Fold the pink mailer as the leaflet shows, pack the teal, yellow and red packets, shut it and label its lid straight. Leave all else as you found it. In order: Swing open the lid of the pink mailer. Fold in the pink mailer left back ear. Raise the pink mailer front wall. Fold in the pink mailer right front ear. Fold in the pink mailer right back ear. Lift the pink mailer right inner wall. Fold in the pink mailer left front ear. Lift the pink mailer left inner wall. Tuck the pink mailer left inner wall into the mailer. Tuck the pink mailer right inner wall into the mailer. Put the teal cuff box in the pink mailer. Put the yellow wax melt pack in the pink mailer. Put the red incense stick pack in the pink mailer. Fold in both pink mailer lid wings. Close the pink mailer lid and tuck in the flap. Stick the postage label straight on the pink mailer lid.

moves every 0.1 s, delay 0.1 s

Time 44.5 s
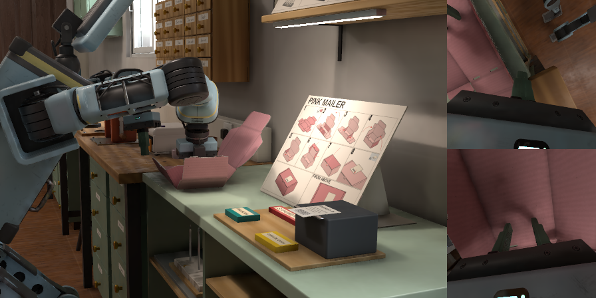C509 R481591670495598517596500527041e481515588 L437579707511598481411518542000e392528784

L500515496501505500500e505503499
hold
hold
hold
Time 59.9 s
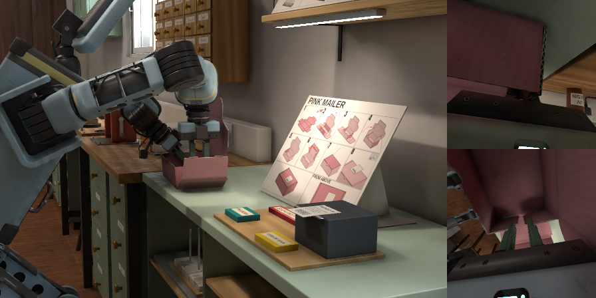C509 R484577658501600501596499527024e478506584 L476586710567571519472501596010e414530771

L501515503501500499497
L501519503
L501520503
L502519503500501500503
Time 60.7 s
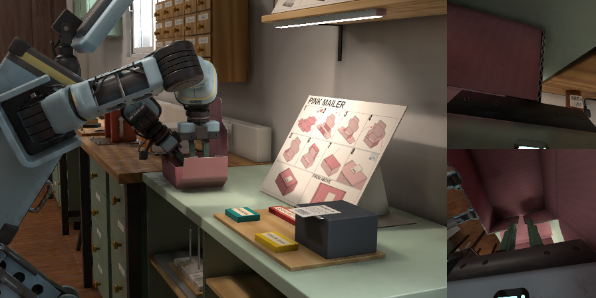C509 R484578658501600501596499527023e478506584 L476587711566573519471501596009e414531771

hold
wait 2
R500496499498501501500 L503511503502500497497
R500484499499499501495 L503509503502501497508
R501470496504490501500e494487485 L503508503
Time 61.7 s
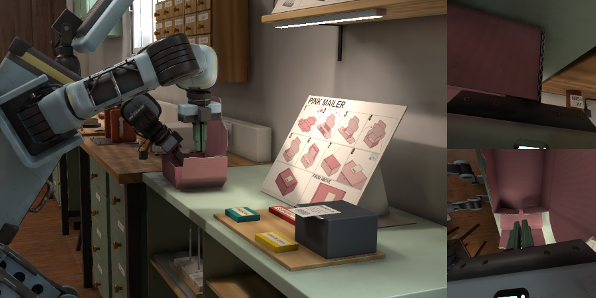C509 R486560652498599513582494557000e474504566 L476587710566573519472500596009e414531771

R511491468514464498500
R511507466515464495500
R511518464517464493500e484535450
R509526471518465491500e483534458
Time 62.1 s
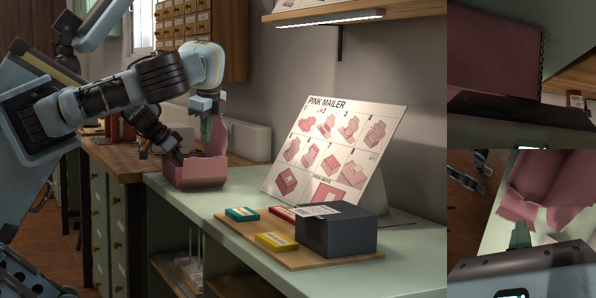C509 R490557637491594533541473587000e470517544 L476587710566573519472500596009e414531771

R506529482518466489500e485530469
R502533496517468487500
R499534505517470487500
R497530513512481491500
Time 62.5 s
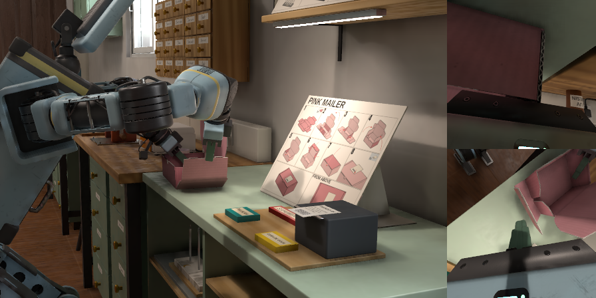C509 R492570631485584552491447584000e465530534 L476587710566573519472500596009e414531771

R496523518505491496500
R495508521500497498500
R495496522496500498510
R494487525489501495500
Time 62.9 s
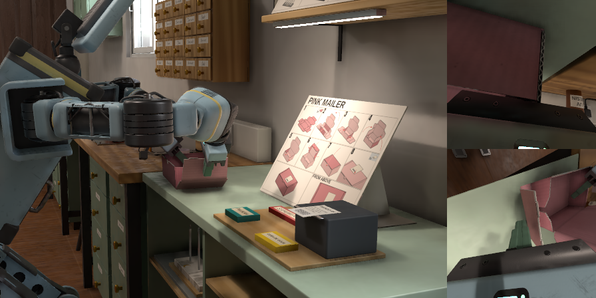C509 R490576638484582555476442578000e469531539 L476587710566573519472500596009e414531771

R493485529482501491526e521467541
R493488527474501486500
R495492521470502483500
R498497512479502488500
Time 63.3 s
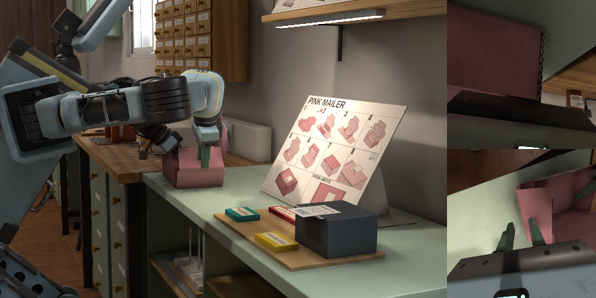C509 R487571649499596529471472591030e477516561 L476587710566572519472501596009e414531771

hold
hold
hold
R501501501
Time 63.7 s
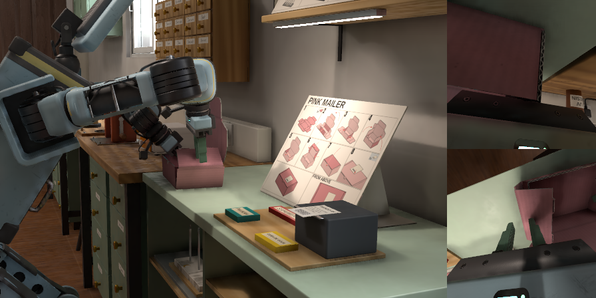C509 R486570650506598517471486595030e478514565 L476587710566572519472500596009e414531771

R501501502498500500503
R499499507492501498500
R497497513487502496500
R497497519490501496500
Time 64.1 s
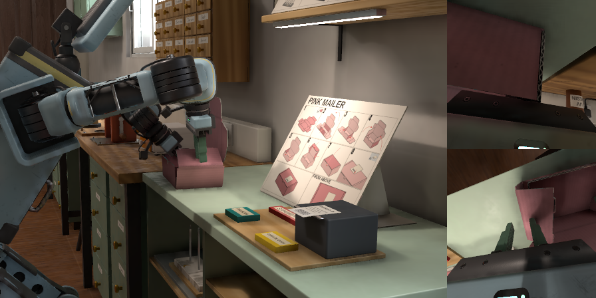C509 R486570652508599509471494596033e479511573 L476587710566572519472500596009e414531771

R498498522497500496512e500489528
R504502520502500491500
R510507517504500485514
R511515512506500481500
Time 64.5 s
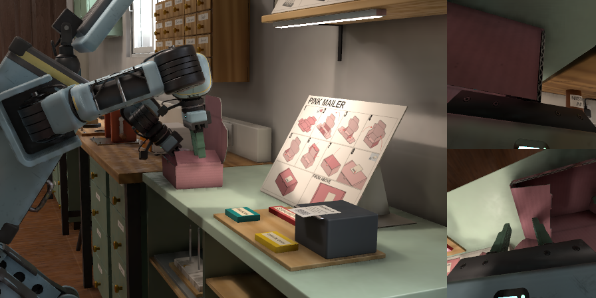C509 R486570660519598505472501596052e478507582 L476587711566572519472500596009e414531771

R509521507507500479514
R508522499506500479500
R507521494506500480500
R507519492505500480500
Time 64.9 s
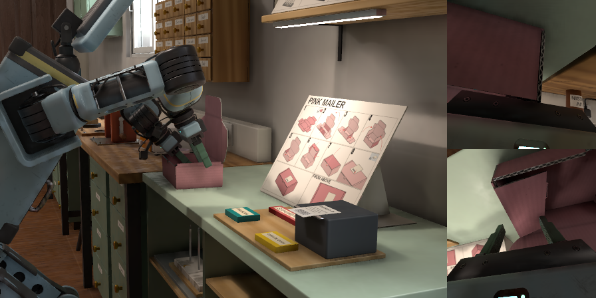C509 R489578662548587514472500596073e479509582 L476587711566572519472500596009e414531771

R506517492505499482483
R504518494503499487500
R504520493500501492468
R503512498
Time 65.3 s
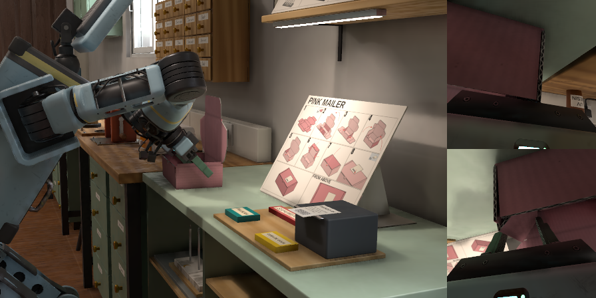C509 R491584659566572521471499596049e481514583 L476587710566572519472500596009e414531771

R502507499498501499471
R502504498
R503501497499501499486e499497502
hold
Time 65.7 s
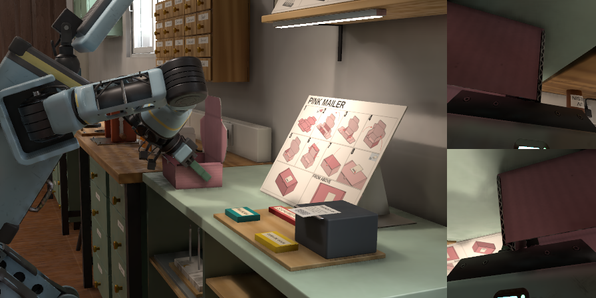C509 R490585660567571521471499596012e481514584 L476587710566572519472501596009e414531771

hold
hold
R503501497499500499497
R503505497
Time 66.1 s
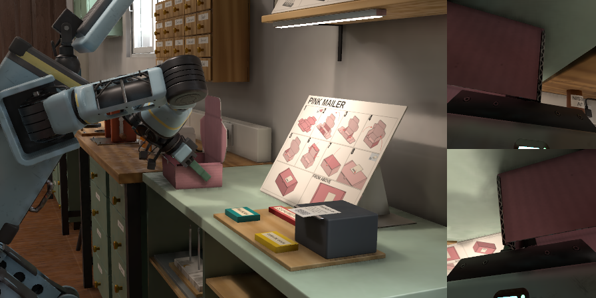C509 R490585660567571520472499596010e481514584 L476587710566572519472501596009e414531771

R503510497
R503515497
R503519498499500499495
R503520498
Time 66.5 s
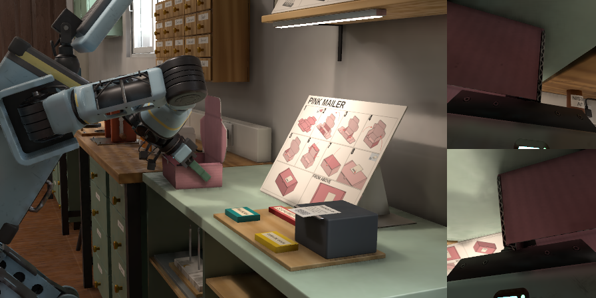C509 R491586659568571520473499596009e481515585 L476587710566572519472501596009e415531771

hold
hold
hold
hold
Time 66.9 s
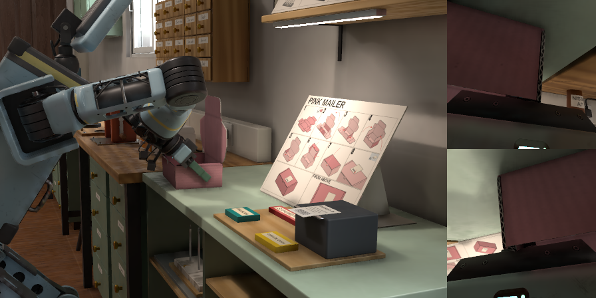C509 R491586659568571520473499596009e481515585 L476587710566572519472501596009e414531771

hold
hold
R503521498
R503522498
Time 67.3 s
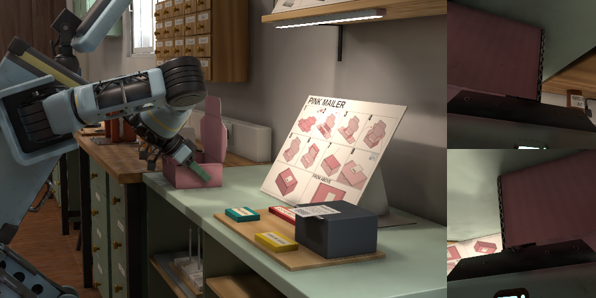C509 R491586659568571520473499596009e481515585 L476587710566572519472501596009e414531771

R503522498
R503521498
hold
hold
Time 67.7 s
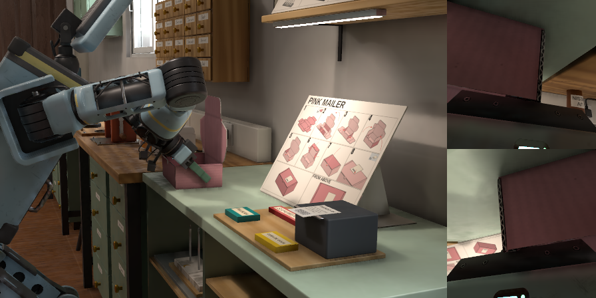C509 R491586659567571520472499596009e481515585 L476587710566572519472501596009e414531771

hold
R503517498499499499517 L502507504501499498515
R503512498499499499533 L502506504501499498532
R504507499 L502504504
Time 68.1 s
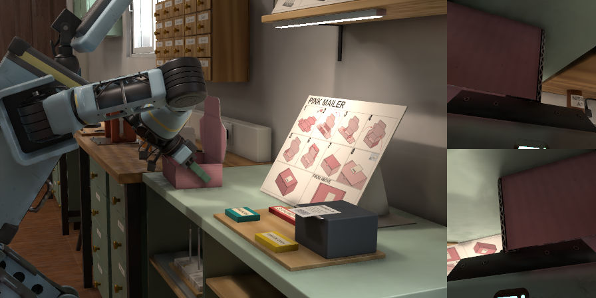C509 R490587659566573520472499596026e481515584 L476587710566573519472501596017e414531771

R504501499500500496500 L502501504502500497500
R503490499 L502491503503501497500
R501478499 L502480503
R499468500 L502469501499500499500
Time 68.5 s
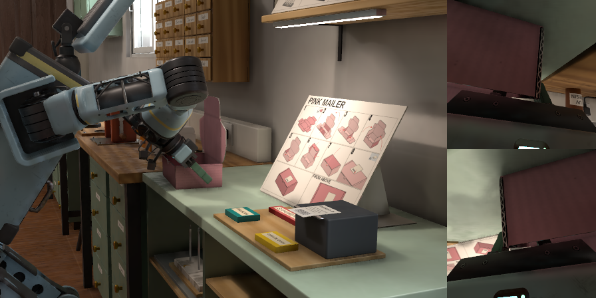C509 R491584659567572519472500596042e480512583 L476584711567571521472499596041e414529771

R498467498e492478493 L499466501495498501500
R501476492500500500500 L493470506487495505500
R505484484500500502500 L488475511481492509500
R511489469499500504500 L484480514478490510500e466493521
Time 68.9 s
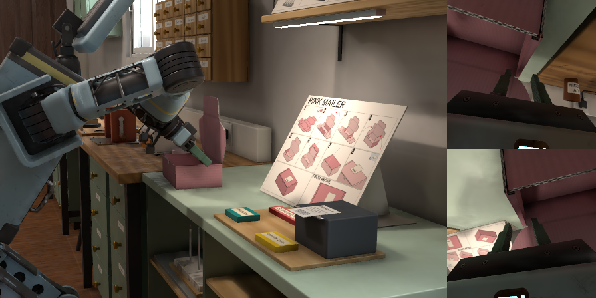C509 R491573656567571520472500596042e477505577 L475571713563576515467510594041e406523776

R515491454498499505505 L481483516477489510497
R517492444497499507500e482514429 L481486517477489510500
R517494438496499510517e475521427 L482488517478489510500
R517495435496499513500e469526431 L483490517478488510500
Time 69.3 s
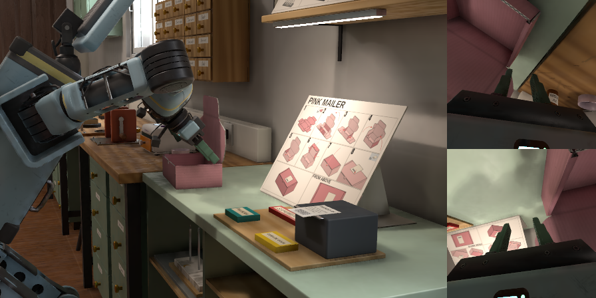C509 R497568636560578518471501596054e470510548 L467564720550586496450533580038e390523784

R517495435495499514521e467525440 L485490517479487510500
R516497435494499515500e469523454 L490491515480487511500
R516497435494498517511e472521464 L495490513481485511496
R515499436494498518500 L497491511483484512500
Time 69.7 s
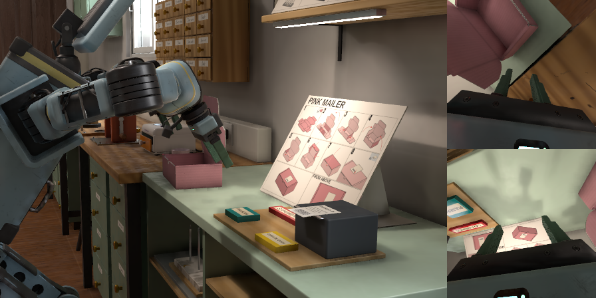C509 R504566609542590513468501595088e456520527 L461560727540589477430545555038e380525787

R514500438493498518500 L498490511484483514500
R513502444493498518500 L499491510486483515500
R512504448493498518500 L500492510487482515500
R510506458493498516500 L502493509488482515500
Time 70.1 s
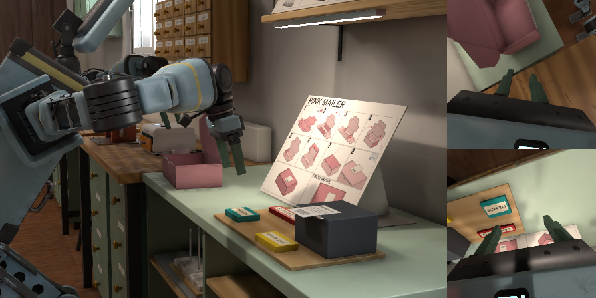C509 R510566583516599506465500594089e452523522 L460555731529589465411538525034e380525787

R508505469494498513500 L503494508489482515497
R505503483496499508500 L504495507490481515500
L506495507490481516500e508494497
L508496506491481516500
